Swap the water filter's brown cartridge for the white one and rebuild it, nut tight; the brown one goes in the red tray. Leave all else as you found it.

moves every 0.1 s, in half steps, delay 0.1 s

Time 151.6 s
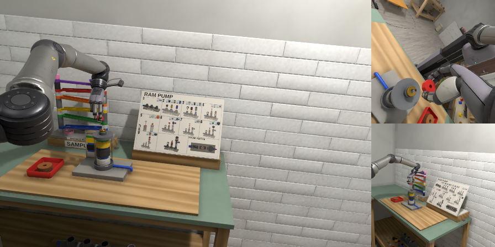C520 R421586483500600500509500400026t511520604i520558605m505560606r491536547e400523436

R499498496
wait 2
R504510507499500498500
R510520514497498497500
R512528515
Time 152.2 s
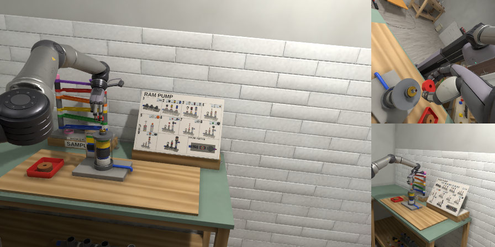C520 R421587483500600500509500400026t512520604i520558605m505560606r491536547e400524437

R509526510
R503518503e498524507
Re493516504
R498500499
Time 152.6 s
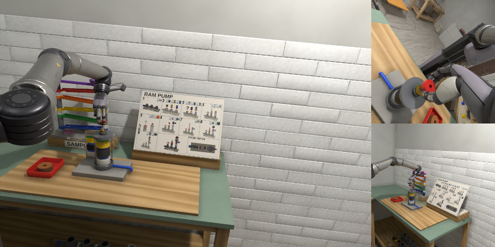C520 R423591485501600499510499400026t512520604i520558605m505560606r491536547e402529439

hold
hold
hold
hold
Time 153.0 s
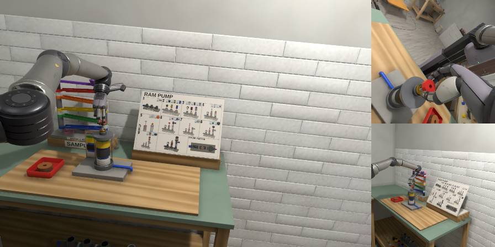C520 R423591485501600499510499401026t512520604i520558605m505560606r491536547e401531439

hold
R499500496
R499504498
R499506498
hold
R499504496
R499504496
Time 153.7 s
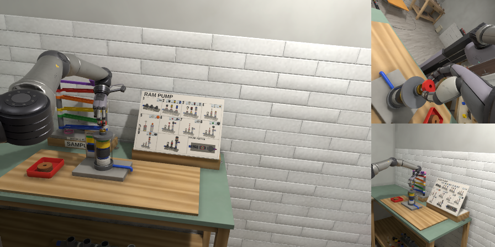C520 R423592486501600499510499400026t512520604i520558605m505560606r491536547e401531440

R497506497
R498508499
R499508498
R499508498
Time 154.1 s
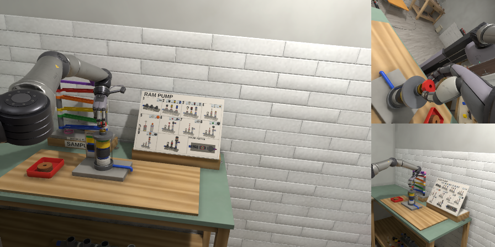C520 R423594485501600499510499401026t512520604i520558605m505560606r491536547e401532440

R499508496
R499506496
hold
hold
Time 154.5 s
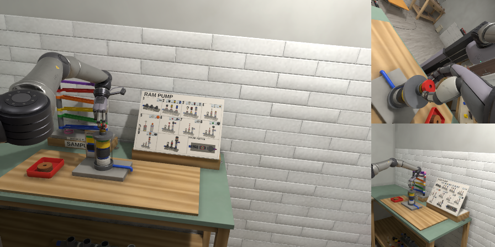C520 R423595485501600499510499401026t512520604i520558605m505560605r491536547e401533440

R497500497502524501500t502514497m501492497
R497500497502552501500t502515496i499494499
R497500497502586501500
R497500497502612501500
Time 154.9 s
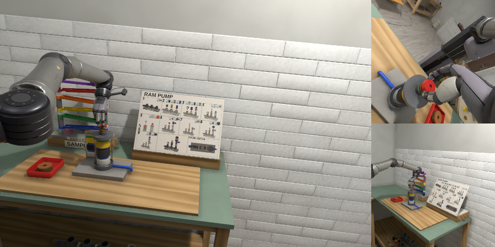C520 R423595485501600500497500400026t512520604i520558605m506560605r491536547e403533440

R497500497501628502500
R498500499501634502500
R498500499500634500500
R498500499500634500500
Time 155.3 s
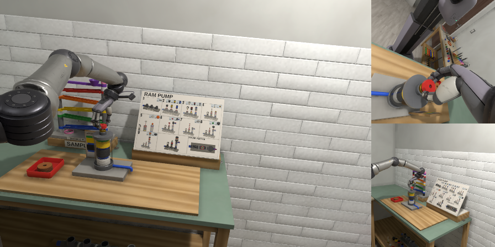C520 R423596485500600500432500426026t512520604i520558605m506560605r491536547e409529440

R496500499500634500500e490434470
R498500501500634500500
R498500501500634500500
R498500501500632500500
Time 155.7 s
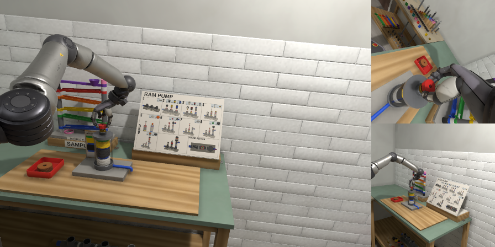C520 R423596485500600500400500499026t512520604i520558605m506560605r491536547e408518436

R498500501500632500500
R500500500500632500500
R500500500499634498500
R501500502499634498500e424478446
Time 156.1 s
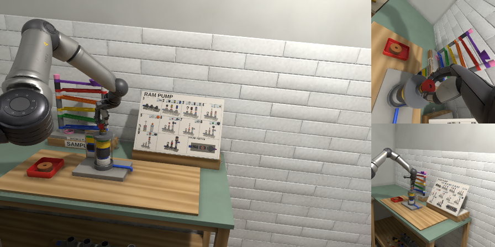C520 R422596485499600500431500572026t512520604i520558605m506560605r491536547e398510428

R501500502501634498500e458462443
R502500499502626499500t502512498i499496499m499494499e497450449
R502500499502590499500t501504500i500499500m500498500
R502500499500550500500t500499500i500501500m500501500
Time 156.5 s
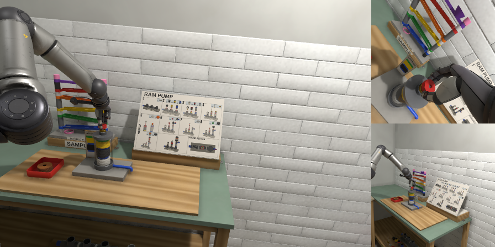C520 R422596485500600500505500600026t512520604i520558605m506560605r491536547e389503418

R502500499499516498500t500498500i500502500m500502500
R501500498499490498500t500497500i500503500m500503500
R499500498499444498500t500496500i500504500m500504500
R499498498500398500500t500496500i500505500r500499504
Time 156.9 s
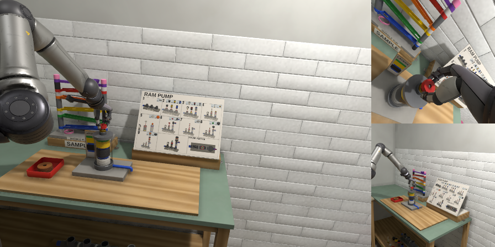C520 R423596485500600500525500597031t513517605i520561605m506562605r491536547e391501416

R500498500500366500500
R500498500501356502500r500499504
R501500498500354500500m499500500r501499504
R499498496500354500500r501499504
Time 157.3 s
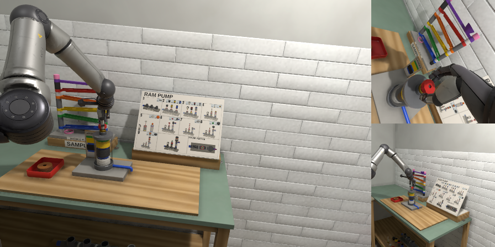C520 R422596486500600500456500590039t513514605i520565606m506565605r491535551e401503423

R499498496500354500500
R499498496500354500500r500500502
R499500496498354501500
R499498498498354501500
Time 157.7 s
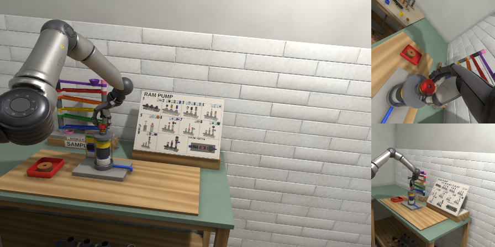C520 R422596485500600501402500521039t513513605i520565606m505565605r492534555e412511432

R499498498500354500500e512574538
R499498498500356500500
R499498498500356500500
R499498496499356498500
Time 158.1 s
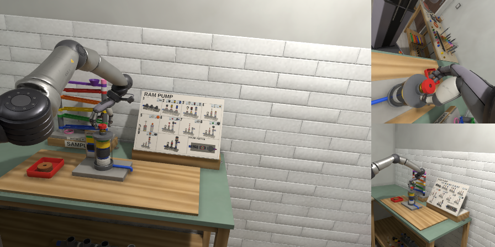C520 R423596485500600500422500437039t513513605i520565606m505565605r492534555e415524439

R498498499500354500500e430536500
R495498497500354500500e396526488
R495496497500354500500e367524473
R497496497500354500500t500505500i500495500m500496500e358514455
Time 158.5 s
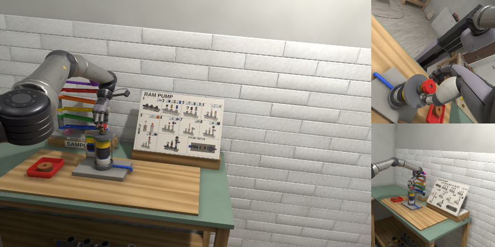C520 R423596485500600501500501400039t513513605i520565606m505565605r492534555e404531440

R498494499500354500500m500495500
R501494498499362498500t500505500i500494500m500495500
R501494498499402498500t500505500i500495500m500495500
Rt500502499i499498499m500499499
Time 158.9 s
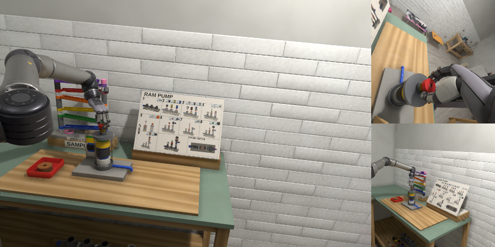C520 R422596485500600500577500436031t513518605i520561606m505561606r492534555e381531431

R499498498500484500500t500507498i499497499m500497498r500500499
Rt500514497i499495499m500495498r500500497
Rt500515496i499494498m500494498
R499498496502510499500t500515496i499493498m500493498
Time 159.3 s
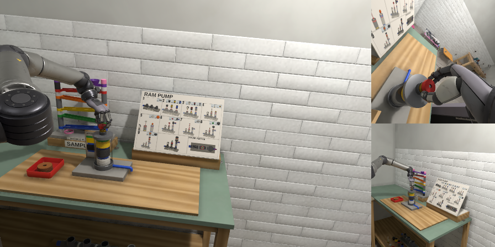C520 R423596485500600500590500455028t514519604i520559605m505559605r492534554e377529427

R499498498502550499500i499492498m500492498r500500498
R499496498502598499500r500500498
R500496500501632502500r500500498
R499496498501644502500
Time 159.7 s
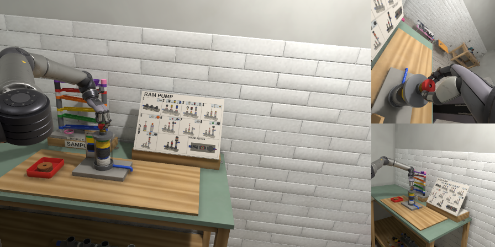C520 R422596485500600501575500434026t513520604i520559605m505559605r492534551e381531431

R499496498501646502500r500500498
R498496499500646500500
R498496499500646500500e581488518
R498496499501646502500t501514497r500501498
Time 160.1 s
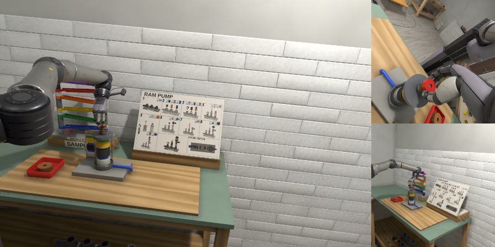C520 R423596485500600501497501400026t512520604i520559605m505560605r492534549e399537440

R498496499501648502500
R496496499501648502500e517438485
R496496501502648501500
R496496501502648499500
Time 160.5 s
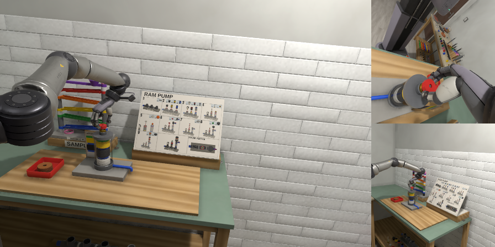C520 R423596485500600500420500440026t512520604i520559605m505560605r492535547e407530440

R496496501502648499500
R496496501500642500500
R498496501500614500500
R500496500502582499500
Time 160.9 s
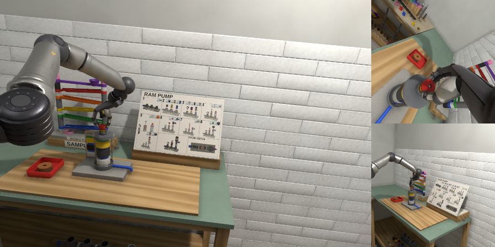C520 R422596485500600500403500524027t513519605i520558605m505559605r492535547e402518435

R500496500501560498500t500516496i499494499r500501499
R500496500501552498500
R500496500499550498500
R498496501502554499500
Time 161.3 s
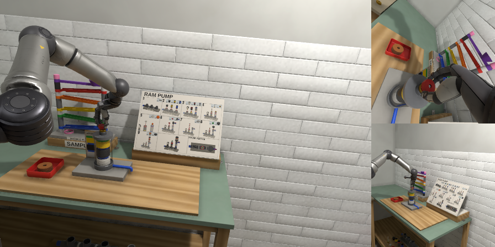C520 R422596485500600500423500564027t513519605i520558605m505559605r492536547e396514430

R498498501501582498500
R499498502501614498500e441474447
R500498500499634498500e464446435
R500498500499636498500t500513497i500496499m500495498e500430438
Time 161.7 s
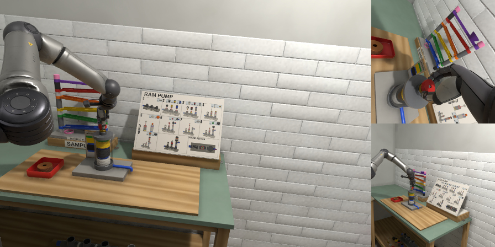C520 R422596485499600500460500592027t513519605i520558605m505558605r492536546e388512425

R501496498499602498500t500505499i500499500m500498500e519442456
R501496498501558498500t501500500i500501500m500501500e521464476
R499496498501520498500t501498500i500503500m500502500
R499498498499494498500t501497500i500504500m500503500e515490500
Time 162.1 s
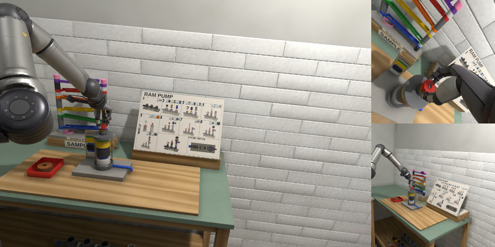C520 R422596486499600500524500597028t512517605i520558605m505559605r492536546e389502417

R499498498499450498500t501497500i500505500m500504500e522500513
R499498498499402498500t501497500i500505500m500505500r500499504
R499500498500368500500t500498500r500498505
R499498498500356500500m500502500r500498506
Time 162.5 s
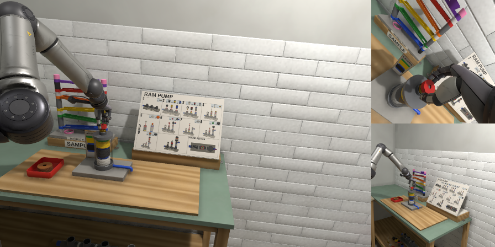C520 R422596486500600500501500600037t513514605i520563605m505563605r492536547e393502418

R501498498500354500500r500499505
R499498496500354500500r500500504
R499498496500354500500
R499500496500354500500e543568553
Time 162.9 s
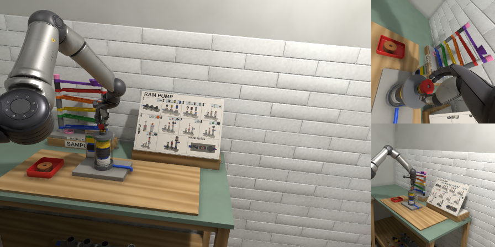C520 R422596486501600500423500563039t513513605i520565605m505565605r492534554e408505427

R499500496500354500500
R499500496498354501500
R499498496498356501500
R499498496500356500500
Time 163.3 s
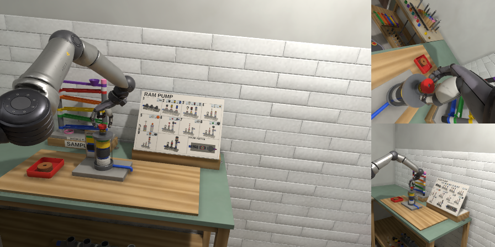C520 R422596486500600501402500479039t513513605i520565605m505565605r492534555e414517436

R499496498500356500500
R498496499499354498500
R498498499499354498500
R497498497500354500500e406522489
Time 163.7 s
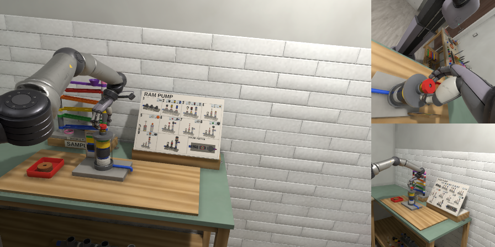C520 R423596486500600500455500411039t513513605i520565605m505565605r492534555e411529441

R497498497500354500500e375516473
R497496497500354500500t500504500i500497500m500497500e354518456
R498496499500354500500t500506500i500495500m500495500
R499494498499360498500i500495500m500495500
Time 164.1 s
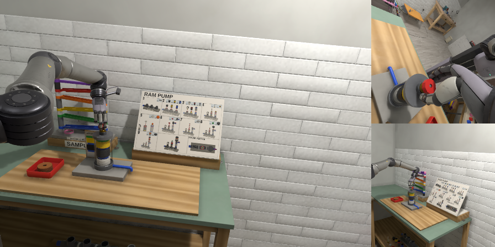C520 R422596486500600500541500409038t513514605i520564605m505565605r492534555e392533437

R501494498499398498500t500505500i500495500m500495500
R501496498501446498500t500502500i499499500m500499500
R500498500502482499500t500506498i499497499m500497498r500500499
Rt500512497i499495499m500495498r500500497
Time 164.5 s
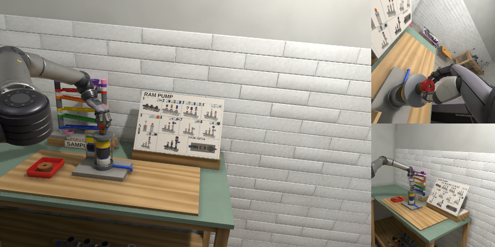C520 R422596485500600500589500454029t514518605i520560606m505560606r492534555e377530428

Rt500515496i499494499m500494498
R499496498500506500500
R499496498501546502500t500514496i499492498m500492498r500500498
R499498498501594502500r500500498
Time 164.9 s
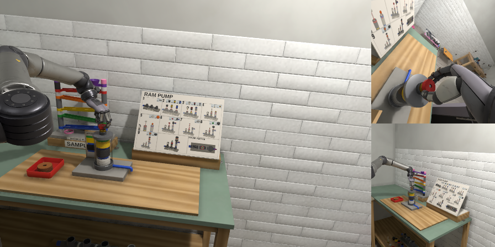C520 R422596486500600500589500455027t513521604i519559605m505560605r492534552e377530427

R499498498501630502500r500500498
R499498498500644500500
R498496499500646500500r500500498
R498496499500646500500
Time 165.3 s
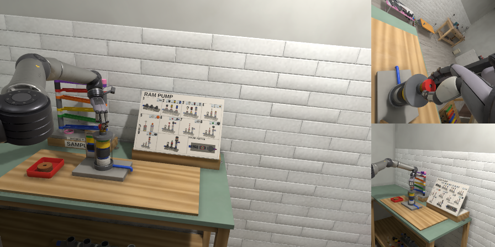C520 R423596486500600501542501409026t512521604i520559605m506560605r492534550e390535437

R498498499501646502500e583486517
R496498499501646502500t502513497m499491497r500501498
R496496499501648502500
R496496499501648502500e517440487
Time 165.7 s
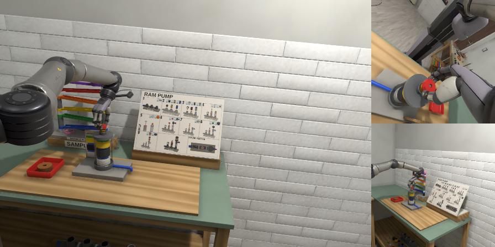C520 R423596485500600500456500410026t513521604i520559605m505561605r492534548e405535441

R494498502501648502500
R494498502502648499500
R496496501502648499500
R496496501502648499500t498515496m500493498r500501500
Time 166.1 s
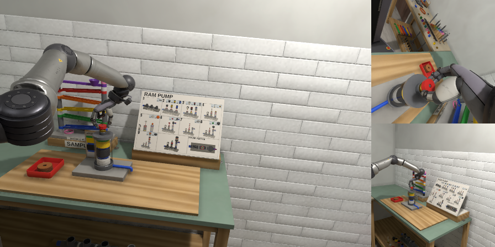C520 R423596485500600500402499478026t515520604i520559605m505559605r492535547e406524438

R496498501500648500500
R497498503500648500500
R499498502499648498500
R499498502499648498500e421464434
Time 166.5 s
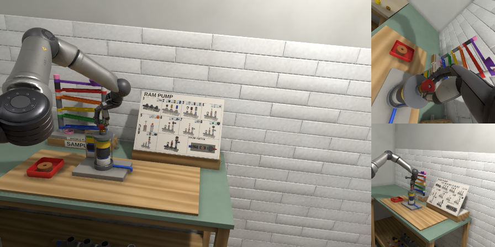C520 R422596485499600500422499563026t514519604i520558605m505558605r492536547e396515431

R500498500501646498500i500495499m500495499e456444429
R502498499501640498500t500514497i500496499m500496499e497428435
R501496498501606498500t501506499i500499500m500499500e516438452
R502496499499564498500t501500500i499501500m500501500
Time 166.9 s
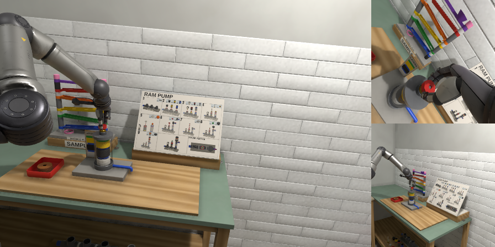C520 R422596486499600500499500600027t512518604i520556605m505558605r492536547e387506420

R501498498499524498500t501498500i499502500m500502500e518480491
R501498498499498498500t502498500i500504500m500503500
R499498496499454498500t501497500i500505500m500504500e517500510
R499498498499408498500t501497500
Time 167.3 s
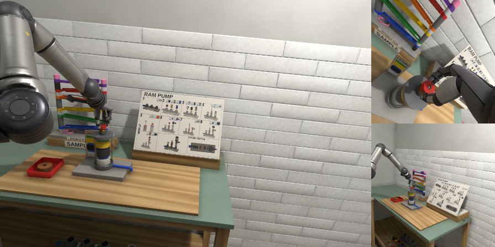C520 R422596486499600500525500597032t512515605i519559605m505560605r492536547e390501417

R499500498499372498500t500498500m500503500r500499501
R501500498502358499500i500502500r500499504
R499500496502354499500i500502500m500502500r500499504
R499498496500354500500t500501500r500499505
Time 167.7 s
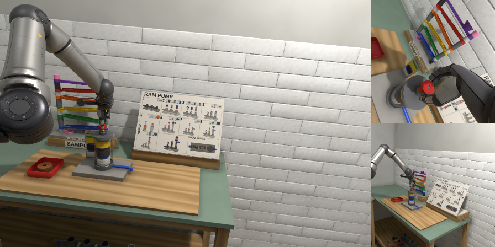C520 R422596486500600500460500592038t513513605i519563605m505564605r492535548e400502423

R499498496500354500500r500499504
R499498496500354500500r500499504
R499500496500354500500
R499498496500354500500
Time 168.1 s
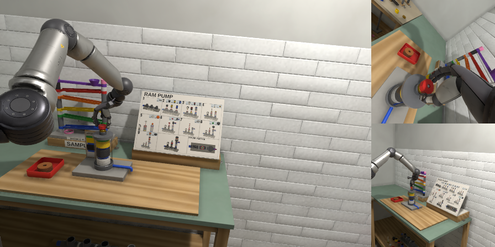C520 R422596486500600501403500526039t513514605i519564605m505565605r492534554e413510432

R499498496499354498500i501501500
R499496496499354498500
R498498499499356498500
R498498499500356500500
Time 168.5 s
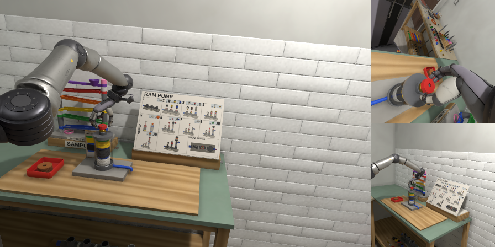C520 R423596486500600501420501440039t513514605i520565605m505565605r492534555e414523439

R498498499500356500500
R497498497500354500500e410526495
R497498497499354498500e374522475
R497496497499354498500t500503500i500498500m500498500e354520458
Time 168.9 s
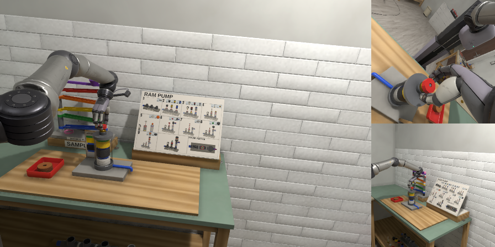C520 R423596486500600501495501400039t513514605i520565605m505565605r492534555e405531440

R498494499500354500500t500505500i500495500m500495500
R499494498500356500500e380482428
R501494498500392500500t500505500i500496500m500495500
R501496498501440498500t499500500i499500500m500499500
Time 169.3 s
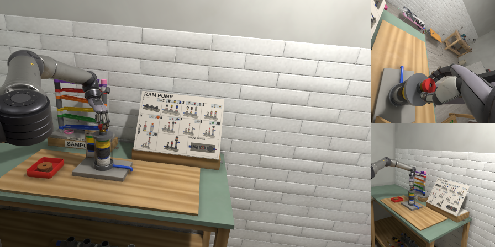C520 R422596486499600500575501434032t513517605i520562605m505562605r492534555e382532432

Rt500504499i499499500m500498499
Rt500509498i499497500m500496499r500500498
Rt501513497i500495499m500494498
R499498498500504500500i500495499m500493498r500500497
